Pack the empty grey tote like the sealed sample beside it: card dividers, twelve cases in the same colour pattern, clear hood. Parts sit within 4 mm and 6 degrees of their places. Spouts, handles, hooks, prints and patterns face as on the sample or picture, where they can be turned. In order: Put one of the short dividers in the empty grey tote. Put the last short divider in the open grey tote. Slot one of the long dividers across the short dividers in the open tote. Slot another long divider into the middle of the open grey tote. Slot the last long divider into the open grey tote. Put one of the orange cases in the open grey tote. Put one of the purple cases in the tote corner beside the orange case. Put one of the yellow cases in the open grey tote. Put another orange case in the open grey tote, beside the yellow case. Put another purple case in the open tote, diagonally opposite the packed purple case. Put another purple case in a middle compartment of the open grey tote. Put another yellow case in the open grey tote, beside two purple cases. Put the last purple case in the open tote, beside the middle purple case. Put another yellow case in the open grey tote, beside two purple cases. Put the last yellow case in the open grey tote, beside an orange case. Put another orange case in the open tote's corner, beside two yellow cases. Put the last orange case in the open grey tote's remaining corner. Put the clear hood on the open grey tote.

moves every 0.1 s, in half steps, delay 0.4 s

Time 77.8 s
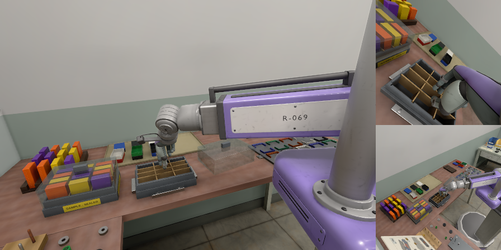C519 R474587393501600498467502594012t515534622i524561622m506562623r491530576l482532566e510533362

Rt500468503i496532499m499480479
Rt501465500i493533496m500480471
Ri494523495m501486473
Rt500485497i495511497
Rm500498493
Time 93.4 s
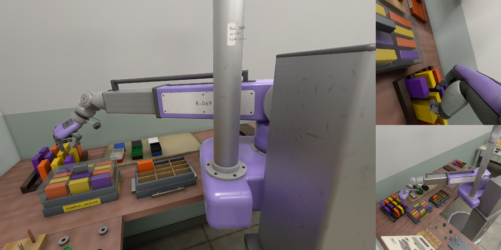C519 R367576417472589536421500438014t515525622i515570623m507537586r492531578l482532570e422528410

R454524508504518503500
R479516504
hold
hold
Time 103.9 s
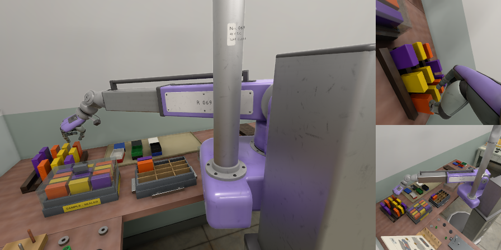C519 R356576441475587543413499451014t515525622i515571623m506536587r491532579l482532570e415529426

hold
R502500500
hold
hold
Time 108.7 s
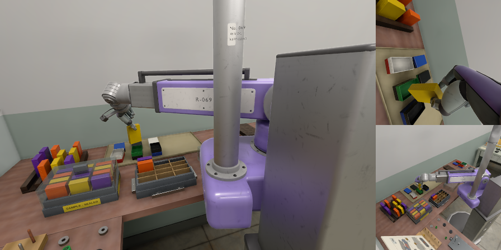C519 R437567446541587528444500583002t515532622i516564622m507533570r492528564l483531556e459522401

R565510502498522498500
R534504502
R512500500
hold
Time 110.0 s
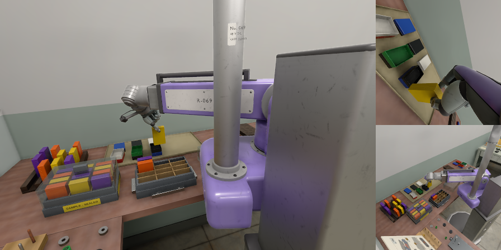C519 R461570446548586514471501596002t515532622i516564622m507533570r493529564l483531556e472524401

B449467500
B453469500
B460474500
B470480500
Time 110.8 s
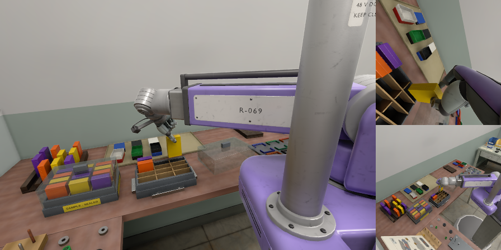C519 R484570411548586515471500596002t515532622i516564622m507533570r493529564l483531556e495524366

hold
hold
hold
hold
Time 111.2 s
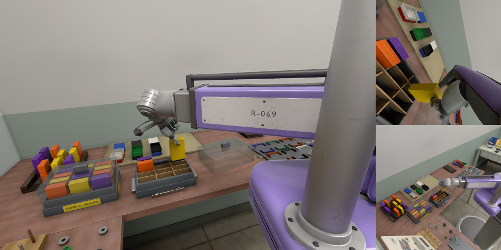C519 R485570408548586514471500596002t515532622i516564622m507533570r493529564l483531556e495524364

R502508500500502500500
R502518502
R501524504500504500500
R501524504t503513496i501492498
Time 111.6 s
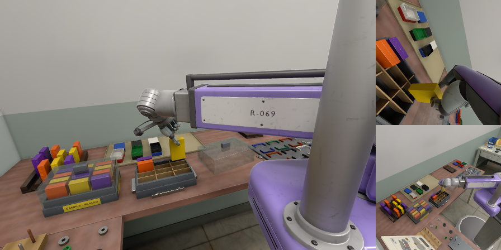C519 R486570408548586514471500596002t515532622i516564622m507533570r493529564l483531556e496524364

R502526502t502511497i500493499
R502528500t502510497i501494499r499500499
R502532500t501511496i501491498m500500501
R502540500
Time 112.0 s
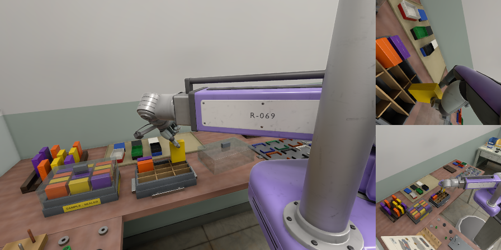C519 R486574409549586513473500596002t515532622i516564623m507533570r493529564l483531556e495528365

R500542500
R502542500t502511496i502488498m500500499l500500501
R502534500t502512496i502487498
R502524500t501509497i501490498
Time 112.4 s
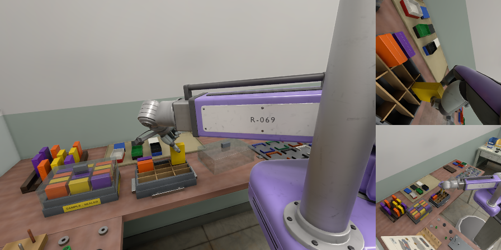C519 R486580409549586514473500596001t515533622i515566623m507533571r492529564l483531556e495532365

R502516500t500503499i500497499m500500501r500500499l501500500
R502514500t501501500i500502500r501500500
Rt501501500i500503500r501500500
R502504498t501501500r499500500
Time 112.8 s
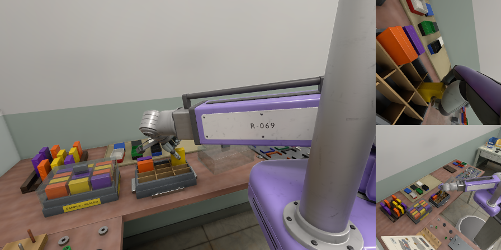C519 R486587409549586514473500596001t515532622i515565623m507533570r492529564l483531557e494538365

Rt501500500i500502500r499500500
Rt500497500i500503500
Ri500504500
Rt500496500m500500503r500500502l500500502
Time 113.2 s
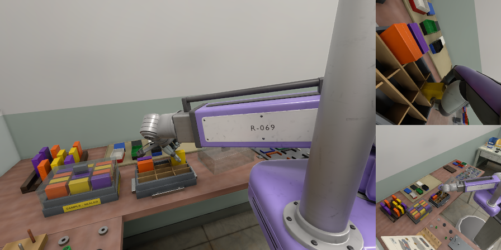C519 R485589409549586513473500596004t515531622i515567623m507533571r493529564l483531556e495539365

Rt500495500m500501507r500501506l500500508
Rm500502507l500500507
Ri500499500m499502509l500502509
Rm499502505r499501503l500502507
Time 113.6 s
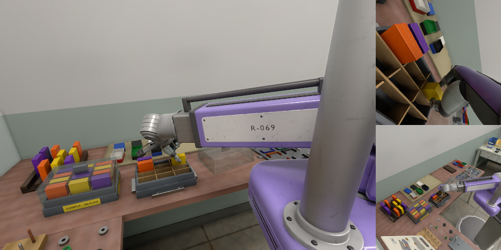C519 R486589408549586513473500596009t515528622i515571623m507533572r492529565l483530557e495539365

R502484500m499502507r499501503
R502460498500498500500r499501503l500500504
R487442502500490500500m500501504r500501503l500501502
R464438509500476500500l500501502
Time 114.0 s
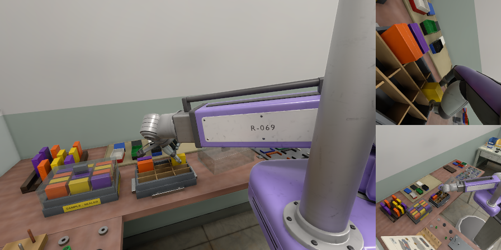C519 R486589408549586513473500596013t515525622i515571623m506535582r492530572l482531566e495539365

R436452516500466500500r500500502l501501502
R417470521500458500500
R408486524500456500500
R408496524500456500500
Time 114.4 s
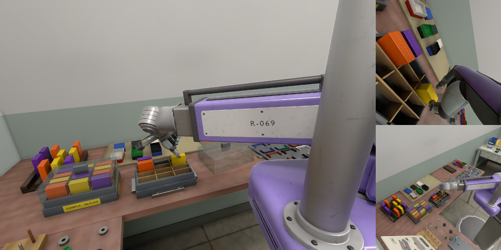C519 R481579410547586518464501593014t515525622i515571623m506536587r492531577l481532569e494532365

R410498522500456502500
R413498520502456502500
R415496521502454502500
R417498521500454502500
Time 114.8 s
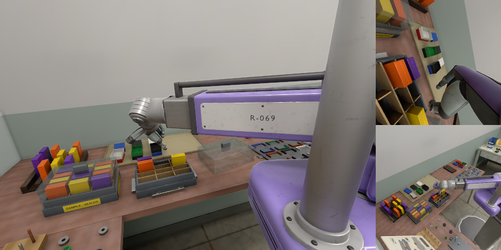C519 R466576414542586529442501581014t515525622i515571623m506536587r491531578l482532570e486529368

R421498522500456502500
R421498522500456502500
R421496522500456502500
R421496522500456502500
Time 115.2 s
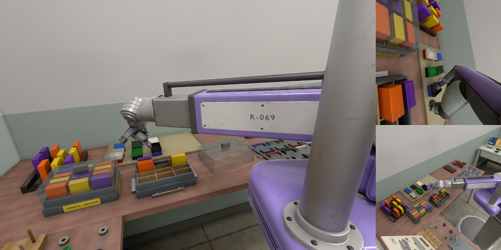C519 R446576419531586540419501558014t515525622i515571623m506536587r491531578l482532570e479529373

R421498522499456504500
R420502524499456504500
R418502523500454502500
R416504525500454502500
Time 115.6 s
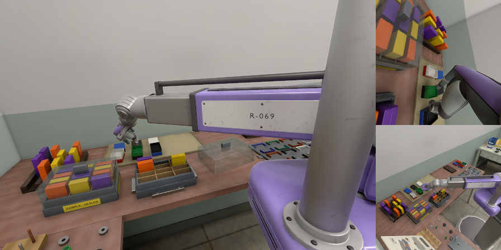C519 R432575422520586547407502536014t515525622i515571623m506536587r491531579l482532570e472528380

R416504525500456502500
R414506527498456502500
R410504526498456502500
R405504527500456502500
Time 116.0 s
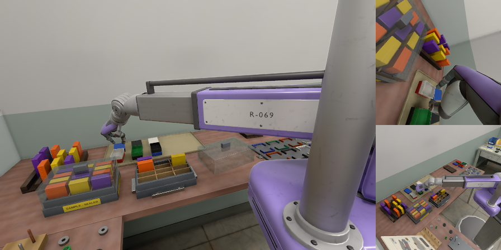C519 R416576427505586550400501508014t515525622i515571623m506536587r491531579l482532570e464529390

R412504526500460502500
R422504524500466502500
R444504516500476502500
R472500507
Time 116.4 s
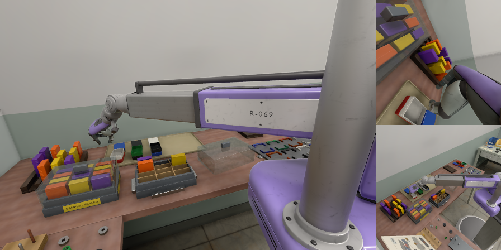C519 R398577432490587549402501479014t515524622i515571623m506536587r491531579l482532570e451530403

R494498501
hold
hold
hold
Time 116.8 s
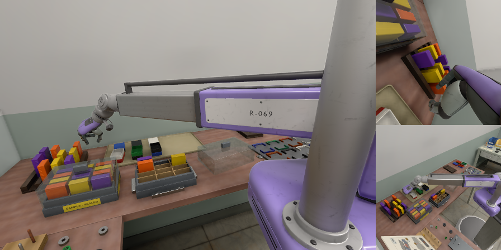C519 R386578435482587547407501463014t515524622i515571623m506536587r491531579l482532570e441531412

hold
R500498498
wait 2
R502498498
hold
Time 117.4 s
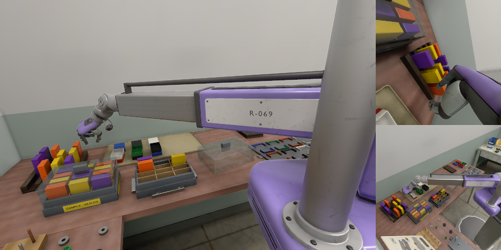C519 R386578435482587547407500463014t515524622i515571623m506536587r491531579l482532570e441531412

hold
B500503500
B502513500
B504528500
B506542500
B507553500
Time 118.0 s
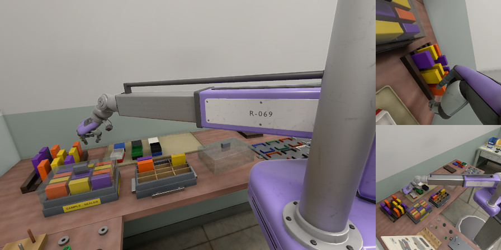C519 R385578435482587547407500463014t515524622i515571623m506536587r491531579l482532570e441531412

B507559500
B508562500
B508561500
B507555500
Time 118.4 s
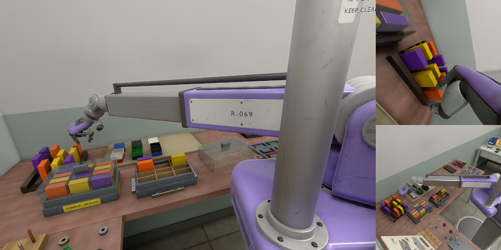C519 R369578437482587547407500463014t515524622i515571623m506536587r491531579l482532570e425531414

B506547500
B504535500
B503520500
hold
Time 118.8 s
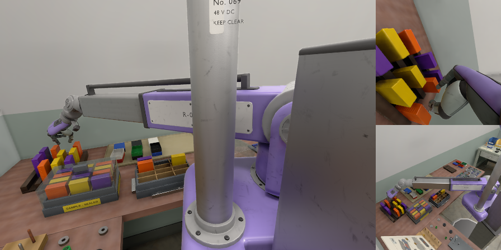C519 R342578441482587547407500463014t515524622i515571623m506536587r491531579l482532570e400531417

hold
hold
hold
hold
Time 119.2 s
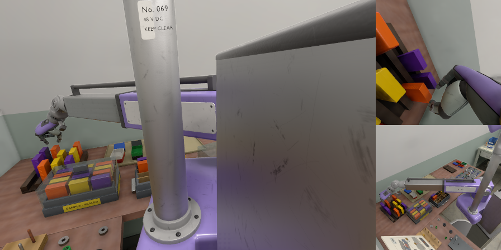C519 R335578442482587547407500463014t515524622i515571623m506536587r491531579l482532570e391531418

hold
hold
R503512494
R505526493
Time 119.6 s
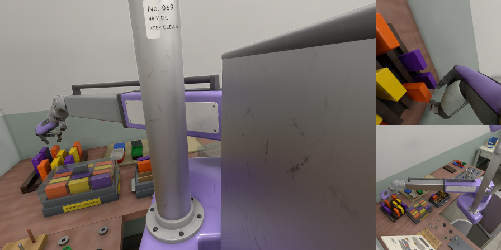C519 R335578442482587547407500463014t515524622i515571623m506536587r491531579l482532570e391531418

R505540493
R505540497t500502500i500495500
R502534498t499505500i500492499
R502522498
R502510498t500505500i501495499
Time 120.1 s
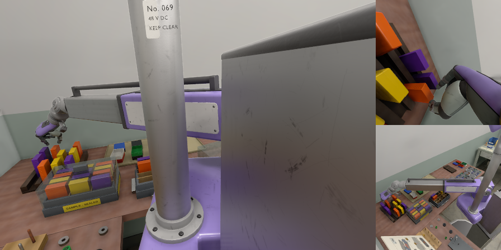C519 R335581441482587547407500463014t515524622i515571623m506536587r491531579l482532570e391535418

Rt500502500i499503500
Rt501504499i500499500m500500499r500500499
Rt501508497i501493499m500498496r500499496l501499497
Rt502511496i502489498
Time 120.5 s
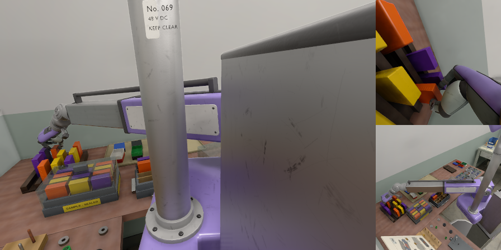C519 R336588441482587547407500463007t514528622i516564622m506536587r491531579l482532570e391539417

Rm500498496r500499496l502499496
Rt501512496i502488497m500498496r500499496l502500496
R502492500m501498496r500499496l502500496
R502480500t501512497m501499496r500499496l501499496
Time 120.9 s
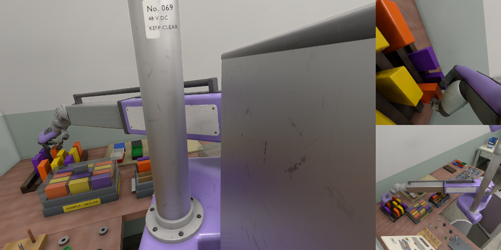C519 R336588441482587547407500463004t515531622i516564623m506535584r492531577l482532569e391539417

R502460498m500499496r500499496l501499496
R502440498m500499496r500499496l500499496
R502418498m500499496r500499496
R502400500m500499496r500499496l500500498
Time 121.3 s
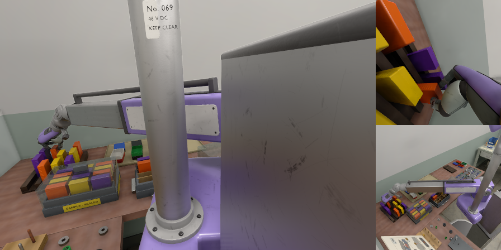C519 R336587441482587547407500463002t515531621i516563622m507533579r492529572l484531563e391538418

R518396499500510500500
R547408499500524500500m500500497r500500497l501501499
R580434497500536500500
R600466496500542500500
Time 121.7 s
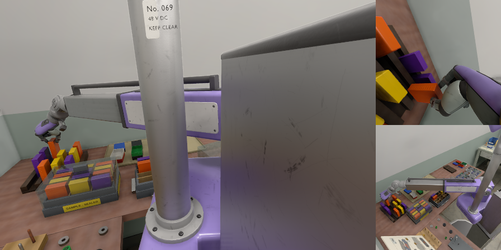C519 R336573441482587547407500463002t515531622i516563622m507532574r492528568l483530559e391526417

R611490496500544500500m500501498r500500497
R608500498500544500500
R606500497500546500500
R604502497500546500500
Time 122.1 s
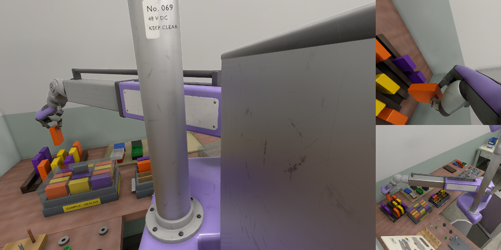C519 R348560441491587549402500482002t515531622i516563622m507532571r492528566l484531557e401515411

R600502496500544498500
R598502498500544498500
R598500500500544498500
R598500500500544498500
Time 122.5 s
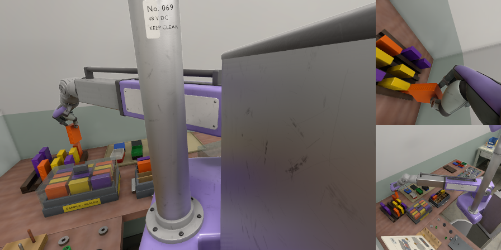C519 R369560440505587549401499511002t515531622i516563622m507533570r492528565l484531557e416516402

R598502500500544498500
R596502498500546498500
R596502498500546498500
R598502500500544498500
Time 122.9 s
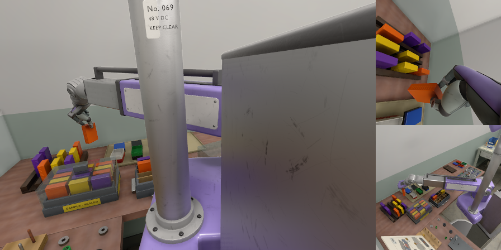C519 R388560440519587546408500539002t515531622i516563622m507533570r492528565l484531557e427516396

R600502500500544498500
R602502501500544498500
R606502499500546498500
R610502500500546498500
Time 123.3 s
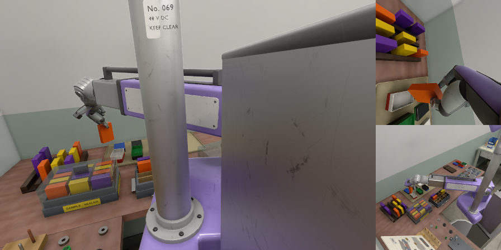C519 R406561440531587538423500564002t515531622i516563622m507533570r492528565l484531557e436516392

R610504500500544500500
R612504501500542500500
R604502501498536498500
R589502500498530498500
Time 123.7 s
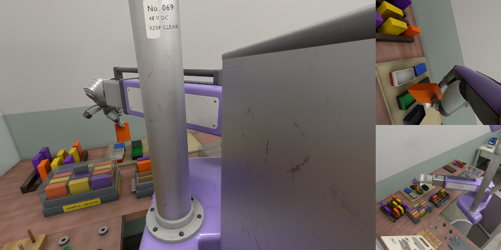C519 R426561440541587528445500583002t515531622i516563622m507533570r492528565l484531557e445517390

R563500500498522498500
R535500500
hold
R502500500
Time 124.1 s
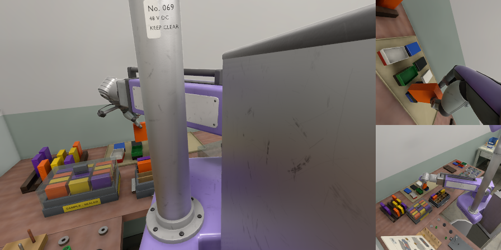C519 R446562439546587517466500594002t515531622i516563622m507533570r492528565l484531557e455517390

hold
hold
hold
B498498500
